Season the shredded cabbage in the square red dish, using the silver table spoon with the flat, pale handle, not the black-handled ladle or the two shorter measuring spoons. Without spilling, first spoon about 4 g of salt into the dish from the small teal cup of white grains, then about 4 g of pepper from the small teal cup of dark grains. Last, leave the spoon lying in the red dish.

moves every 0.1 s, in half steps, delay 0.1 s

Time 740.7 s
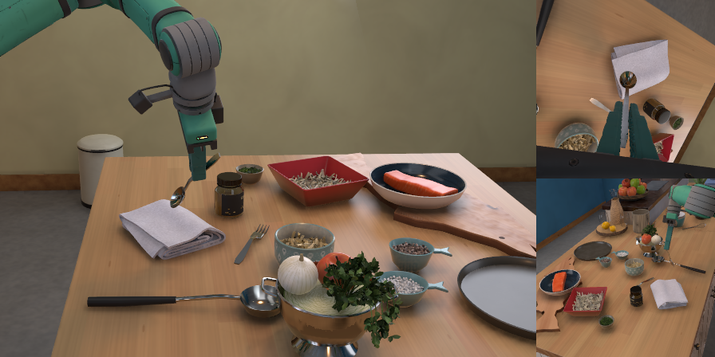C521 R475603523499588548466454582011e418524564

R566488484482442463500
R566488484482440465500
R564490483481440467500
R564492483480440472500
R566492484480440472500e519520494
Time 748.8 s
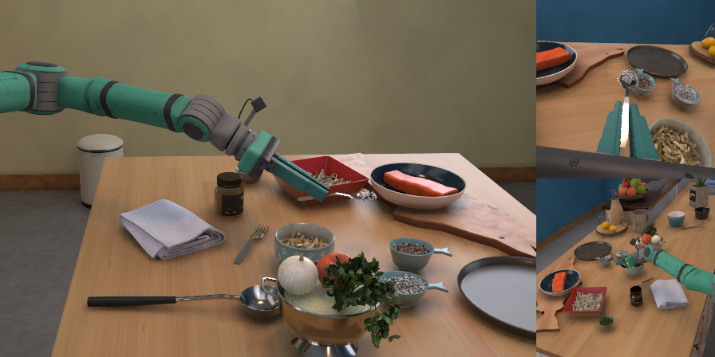C521 R533623553587547485482500402011e379584598

R484504562502494502500
R484502562500494500500
R485502564500494500500
R483504565500494500500e473480508
R483504565500494500500
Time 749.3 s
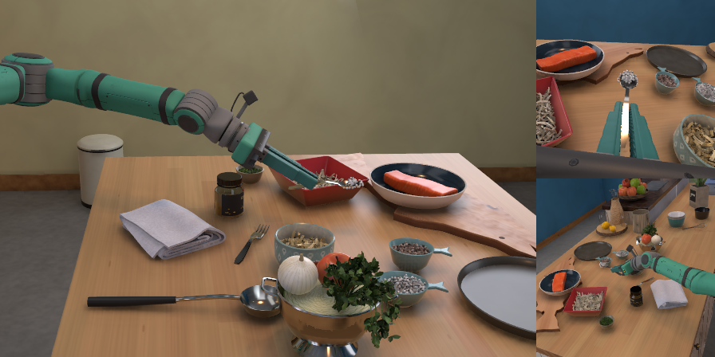C521 R529624570587547490488501401011e372580600

R481504567500494500500
R483504565500494500500
R484504562500494500500
R485504564500494500500
R485504564502494500500e484476503
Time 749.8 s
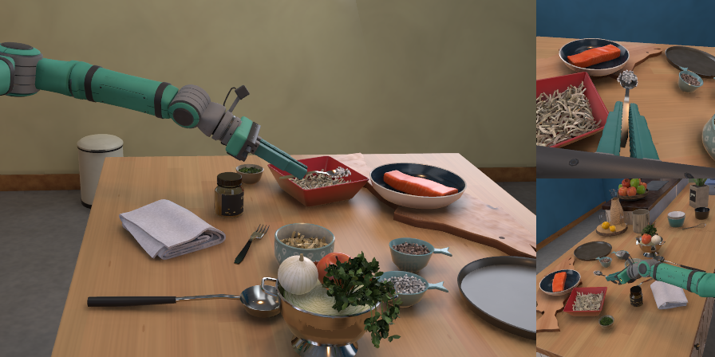C521 R524625587588547494493501400011e366576601

R483506565502494500500
R484506562500494500500
R485506564500494502500
R486506560500494502500
R485506556500494500500
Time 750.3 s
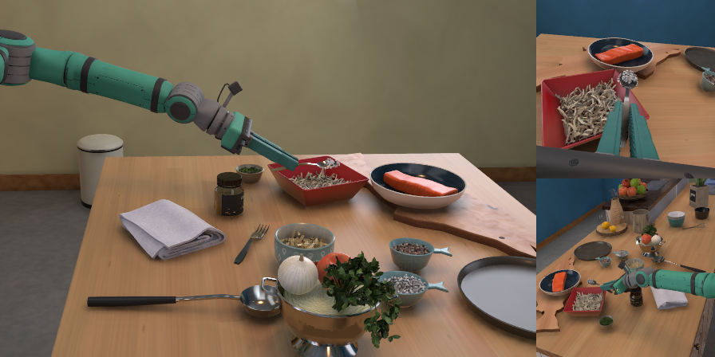C521 R520626602588548499498501400011e363571602

R486506552500494500500
R489506545500496500500
R492506539500496500500
R493504534
R494502528502496500500
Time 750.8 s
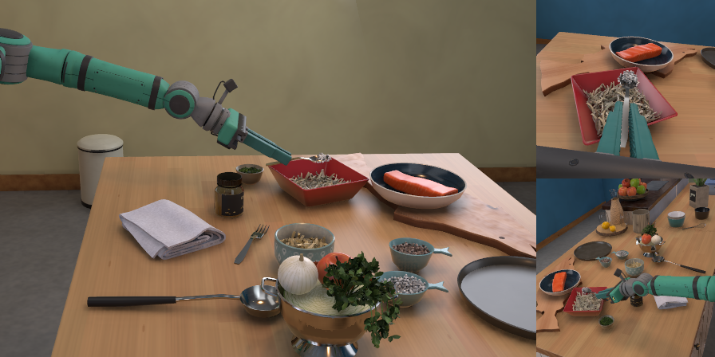C521 R517628615588548502502501400011e361571602

R494502522
R497502513
R498502511
hold
hold
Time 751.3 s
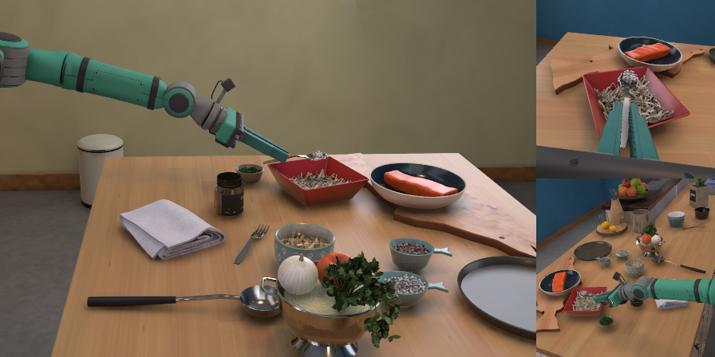C521 R516629620588548504504502400011e360573602

hold
R500498500501500504500
R500498500502500508500
R500498500505498515500
R500496500509498523500
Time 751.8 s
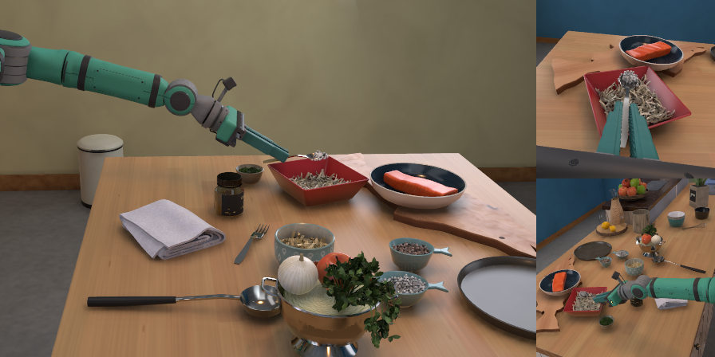C521 R516629620586551505504503400011e362568602

R500490498510498531500
R499492496512500536500
R500490500514500538500
R502490500516498536500
R502490500518498535500
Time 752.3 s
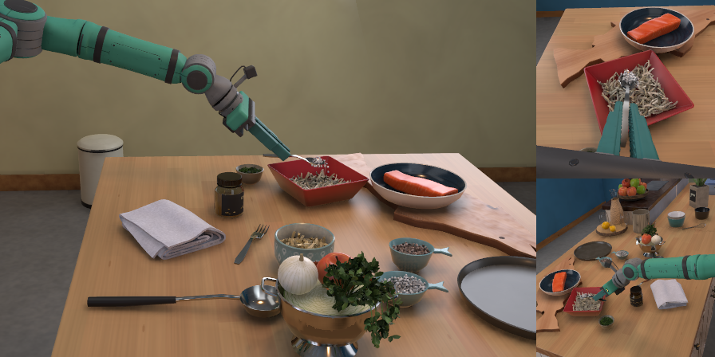C521 R516627620568573512502515401011e377550597

R504488499519500535500
R504486497519500535500
R507484492518498535500
R508486488518498535500
R510486488519500535500
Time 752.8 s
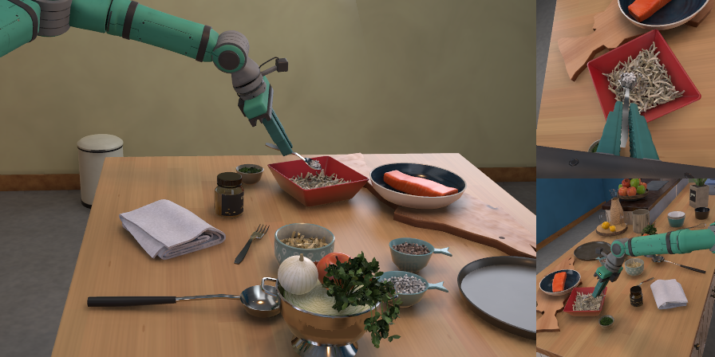C521 R517624619545586524496529404011e391541590

R508486490519500535500
R510484490519500535500
R512486489519498535500
R514486489519498535500
R514490489519500535500e584532442
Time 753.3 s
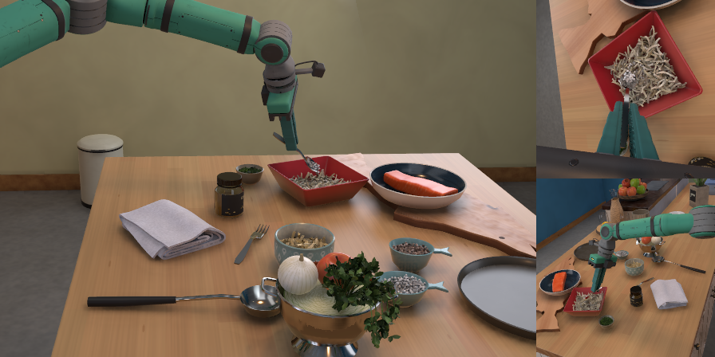C521 R520620616514590541484543411011e418538573

R512492489519500533500e581542438
R511494492516500529500
R512494491514500526500
R507496496510500518500
R505500495507500513500
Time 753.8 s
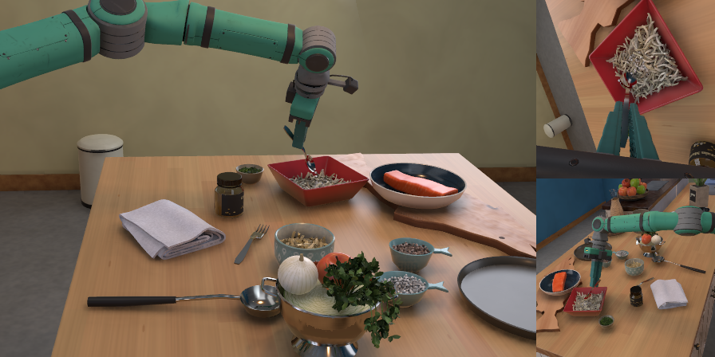C521 R523617613490584553471548417011e436548557

hold
R500500498
hold
R502500500
R502502500
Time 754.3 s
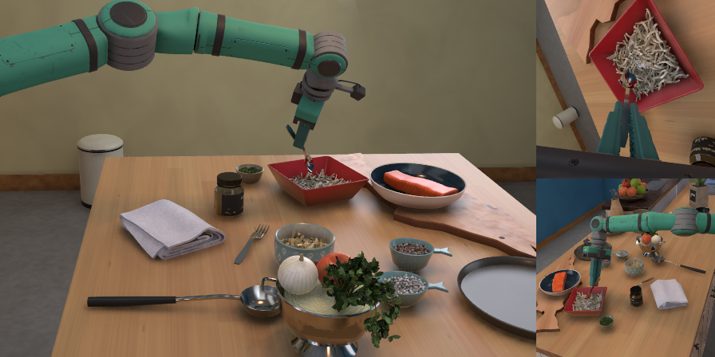C521 R523617613487583555470549418011e438549555

hold
hold
hold
hold
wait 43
R498492500500500498500
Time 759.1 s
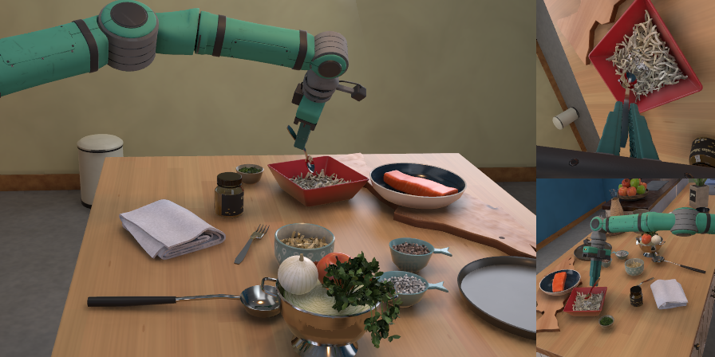C521 R523617613487583555469549418011e438549555

R498484498497500495500
R501476487494498489500
R506472470491498486500
R516472448489498484500
R523476432486496482500
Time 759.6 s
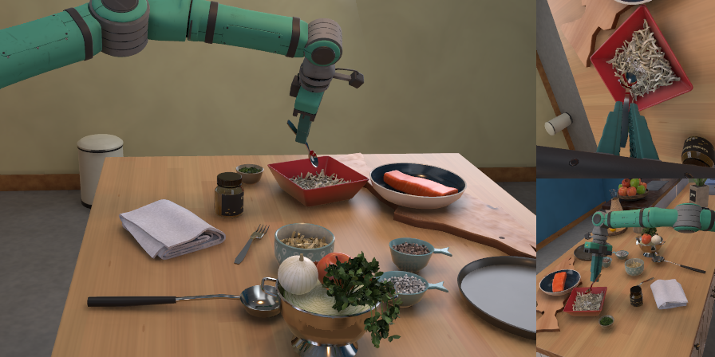C521 R525612607495587550475547415011e432542559

R529484414486496482500
R533488403487498484500
R535496405485500485500
R536500407483500485500
R534502409481498486500
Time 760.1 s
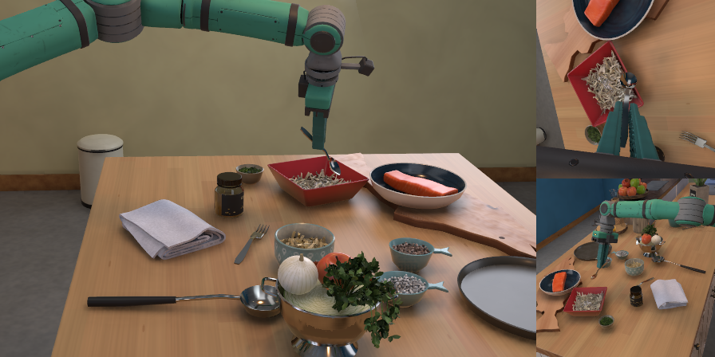C521 R533609582507592538483539409011e432537558

R536504407481498486500
R536506409481500486500
R538508406479502488500
R539510404477502488500
R539512404477500488500
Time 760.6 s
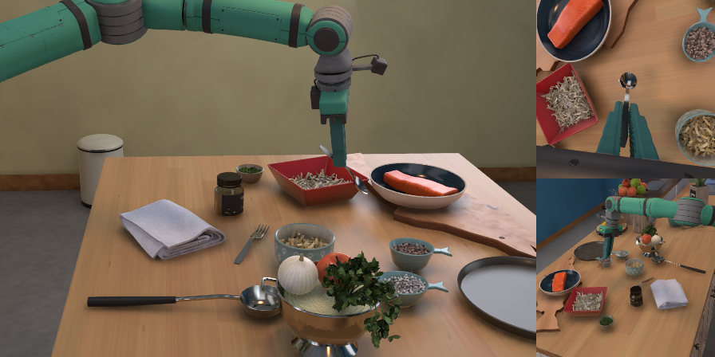C521 R543611558518596520487523404011e434539556

R538514408477500488500
R537520411478502490500
R534522419478502492500
R529520433482502493500
R521514453487502497500
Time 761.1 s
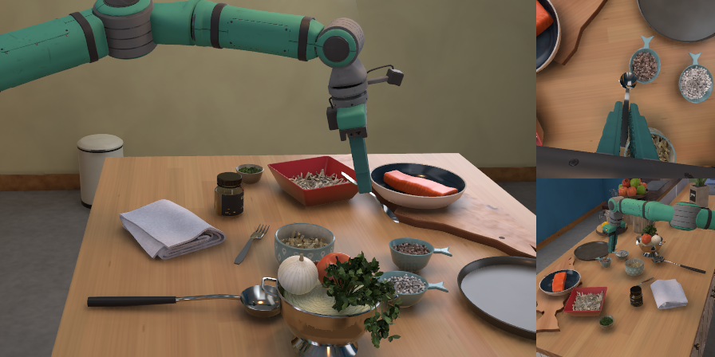C521 R552616537525597503488506401011e438544553

R512508471491502498500
R506506489
hold
hold
R500498500
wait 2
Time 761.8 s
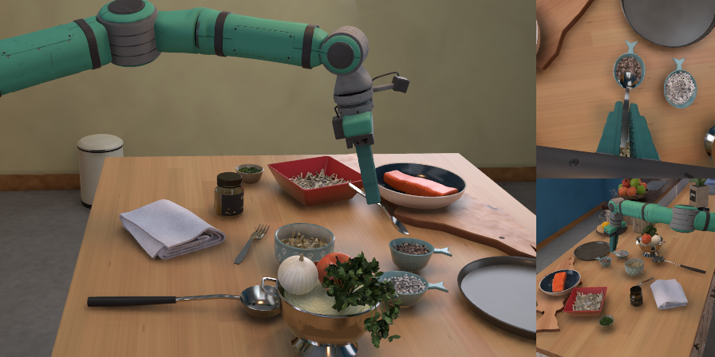C521 R554617532526596498487501401011e440547551

R500504500500500502500
R500510500499500504500
R500518500500500508500
R500524500500498512500
R504530499502498512500
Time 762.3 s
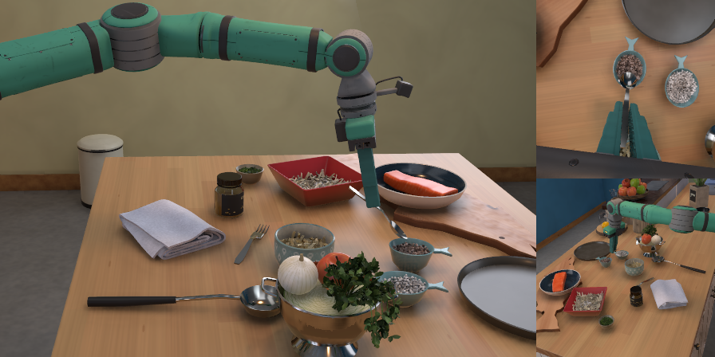C521 R554621531521598497487500401011e443550547

R506532501502498508500
R508528500
R508526500500500498500
R508524500500500492500
R508522498499500486500
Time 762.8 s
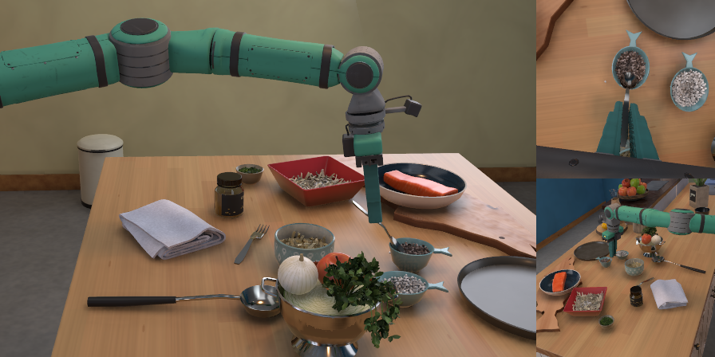C521 R556628532519598498488500401011e447555543

R504520499496500480500
R502520500495500475500
R500518500496500470500e450490572
R500514500495502468500
R498510500495502468500
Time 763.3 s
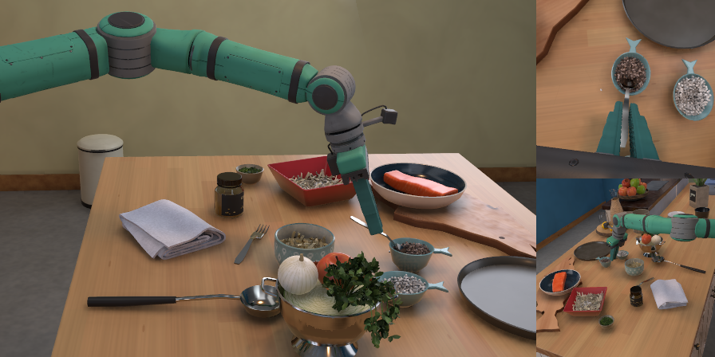C521 R557633532542591496488501401011e435554560

R496510501495500466500
R496510499495500466500
R496508499495502466500
R494506499495502468500
R494504501495500468500
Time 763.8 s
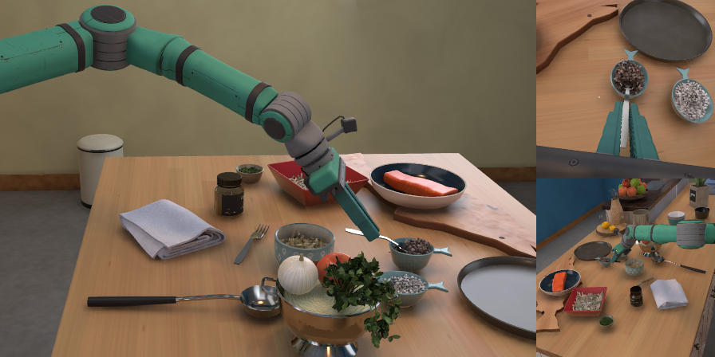C521 R556636532567574492488501401011e423554573

R494500501493500469500
R494494501496500470500
R496484501496500472500
R498480500497500474500
R498478500497500478500e466568523
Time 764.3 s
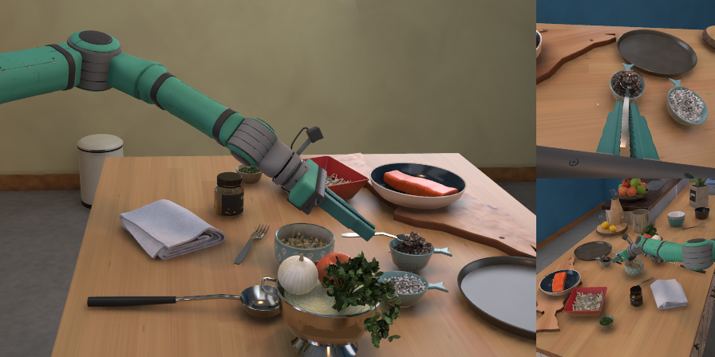C521 R554633532583554490488500401011e412571583

R498480500498500480500e473556516
R500486500499500486500e480540510
R500490502498500492500e487530507
R500496500499500496500e495516503
Re496506501
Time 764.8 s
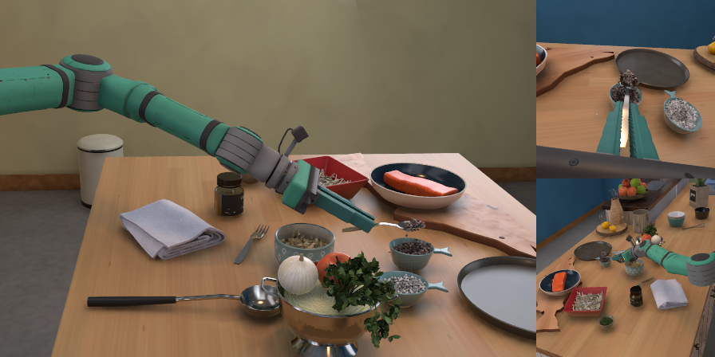C521 R554630532589545489488500401011e408580586

hold
hold
hold
hold
R498498502
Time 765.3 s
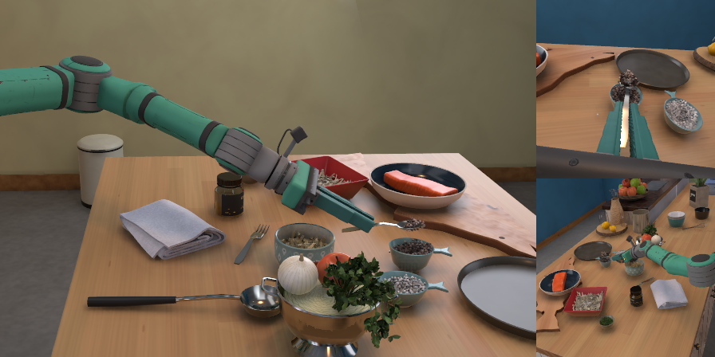C521 R554630532589545489488500401011e408581586

R497498507
R496498511
R495498515
R492496522
R489496527
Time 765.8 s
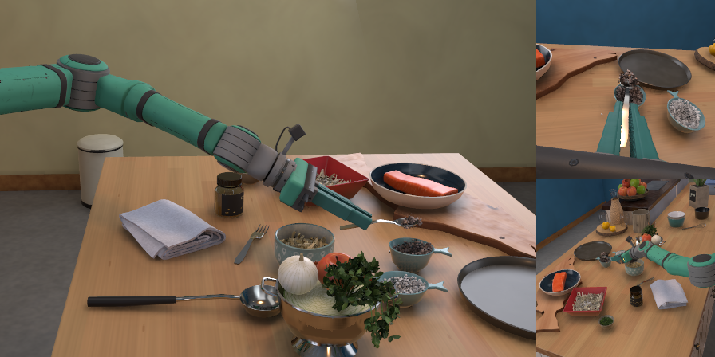C521 R553629535589545489488500401011e405579587

R486496531
R485496536
R484496542500500502500
R481494547500498502500e475472515
R478494552e471472516
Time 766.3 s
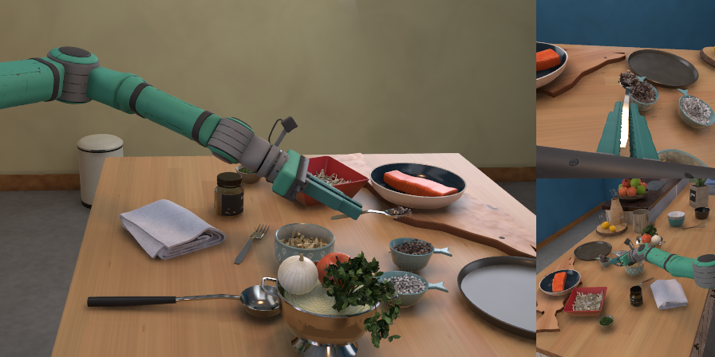C521 R549629544589545490488500401011e400577590

R479494555e468474515
R477496558e468474515
R477496558
R477496558500498502500
R477498558
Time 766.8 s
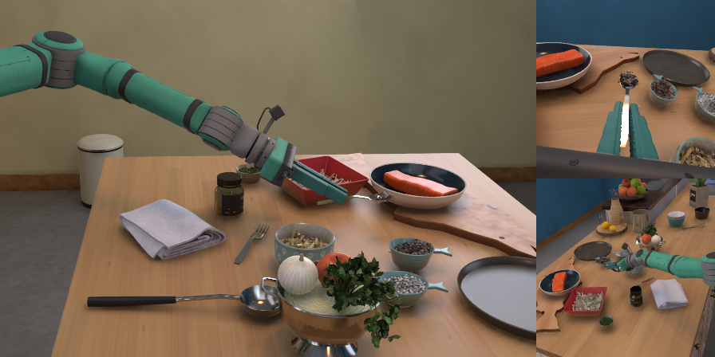C521 R543627561588546491489500401011e391568595

R477498556
R475498556500498500500
R475498558e475468507
R478498560e480462504
R478500562e482462502
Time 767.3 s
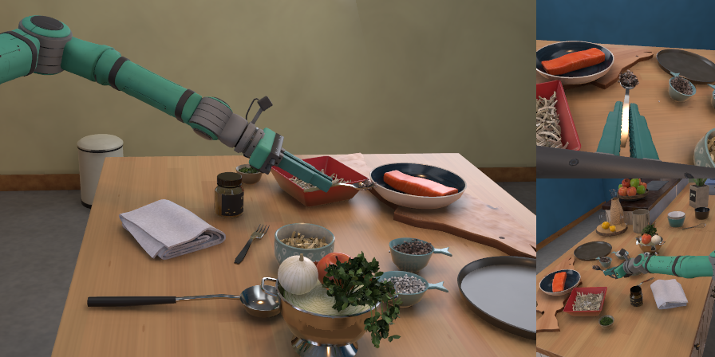C521 R537627575588546492491500400011e384561596

R478500560500500502500e484466501
R477498556500498502500e486468501
R477500556e487468499
R477500556
R477502556
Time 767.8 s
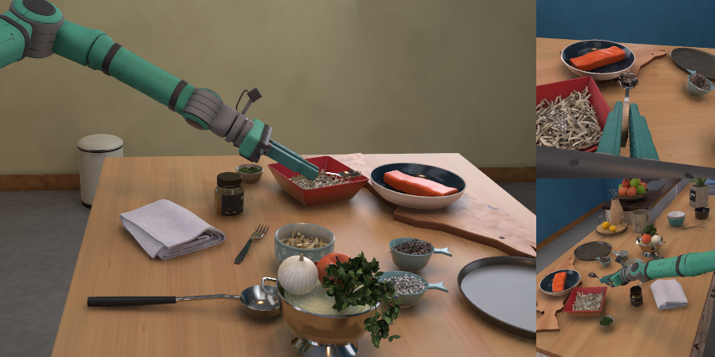C521 R530627591588547493491500400011e380552597

R477502556
R479502555500498502500
R480502553
R482502549
R481504545e492496502
